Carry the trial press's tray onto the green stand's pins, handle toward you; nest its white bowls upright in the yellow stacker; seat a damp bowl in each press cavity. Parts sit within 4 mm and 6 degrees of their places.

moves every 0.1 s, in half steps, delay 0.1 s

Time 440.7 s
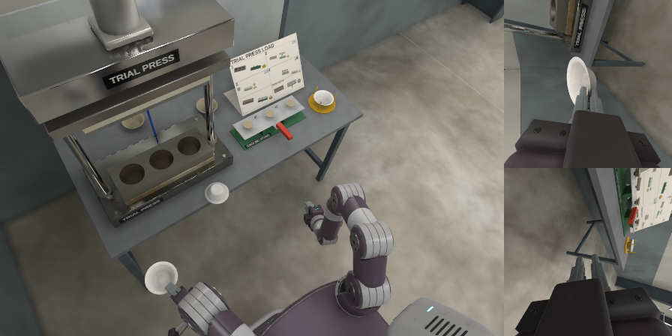C559 R578835409488558581491418557016e584732366 L445805313437555555540584463007e481704281

R499542497e500544500 L501542498e499544502
R501540498e500542500 L501540498e500542500
R501538498e500538500 L501538498e501538498
R501540498e500542500 L501540498e500542500
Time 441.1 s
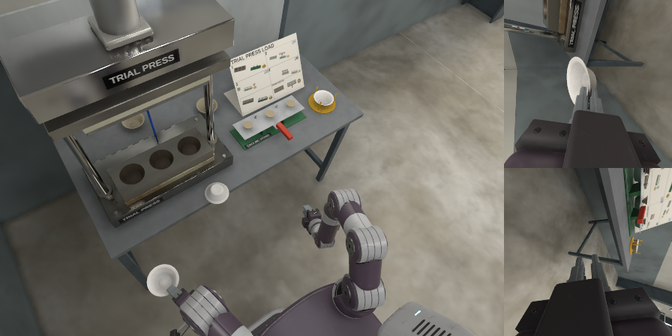C559 R578844409488558581491418557016e584742366 L445815313437555555540584463007e481713282

R501540498e500542500 L501540498e500542500
R501538498e500540500 L501538498e501540498
R501536498e500538500 L501538498e501538498
R501540498e500542500 L499542497e497542501
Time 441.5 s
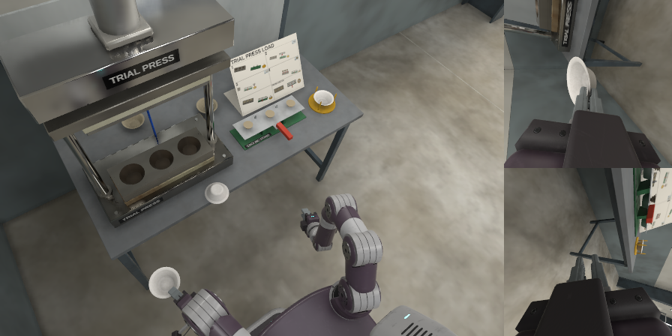C559 R578853409488558581491418557016e584750366 L445823313437555555540584463007e482722281

R500540500e500542500 L499540497e497542501
R501540498e500540500 L501538498e500540500
R501538498e500540500 L501536498e502538501
R501536498e500538500 L501536498e500538500
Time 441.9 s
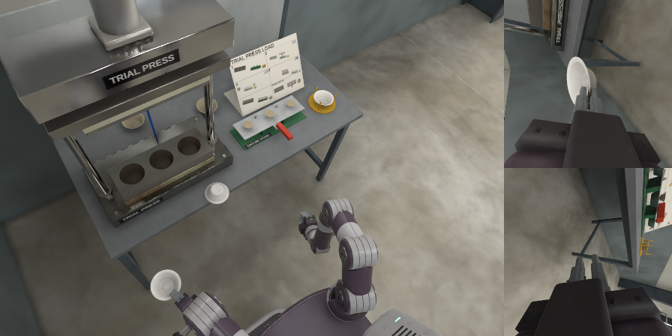C559 R578863409488558581491418557016e584761366 L445833313437555555540584463007e481733281

R501536498e500538500 L501536498e500538500
R501536498e500538500 L501536498e500538500
R501534498e500536500 L501536498e500538500
R500534500e498536499 L501536498e500536500
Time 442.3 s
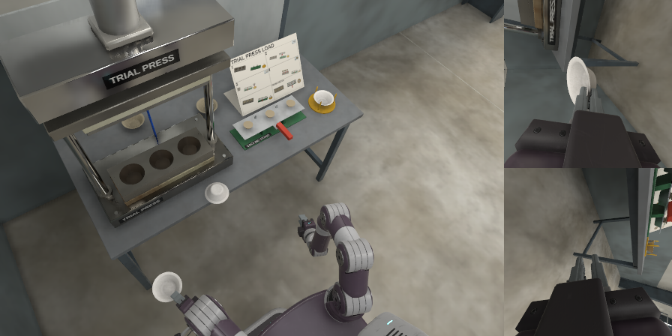C559 R578870409488558581491418557016e584768366 L445840313437555555540584463007e481739281

R500536500e499538502 L501536498e500538500
R499536497e499538502 L501536498e500536500
R501534498e500536500 L500536500e500538500
R501534498e500536500 L500536500e500538500
